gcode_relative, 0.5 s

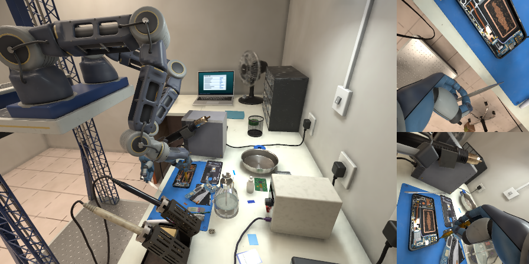R 624 -103 93, 16 13 -98, 74 64 21, 0, tips 20 36 102, 20 49 106, 4 40 103, -9 32 50. L 468 -118 24, 15 -94 -32, 11 -30 95, 0, tips 15 -31 90, 16 -42 92, 5 -37 57, -8 -35 51. Camera 813 -630 516, -21 87 -45, 98 20 -6

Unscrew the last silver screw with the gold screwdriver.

T1 G91 G1 X3.6 Y-1.9 Z0.1 A-0.2 B0.0 C45.9 S0.0
T2 G91 G1 X0.0 Y-0.1 Z0.0
